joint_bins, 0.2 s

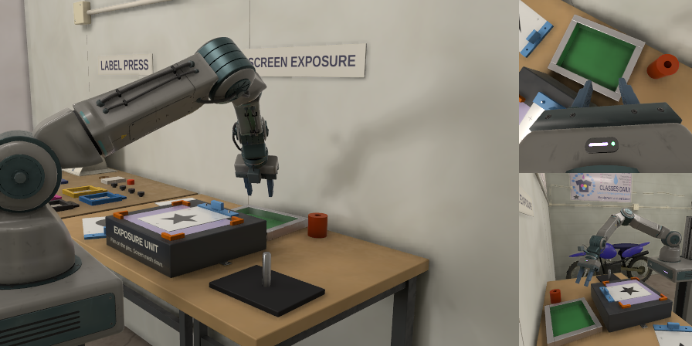R joints 11 62 52 80 119 -28 15, 731 273 133, 42 38 -82, 67 -75 -1, 49. Torso joints 572. Camera -105 -836 446, 59 79 -19, 80 -60 1

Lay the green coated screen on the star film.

113 117 101 132 119 138 176 113 128
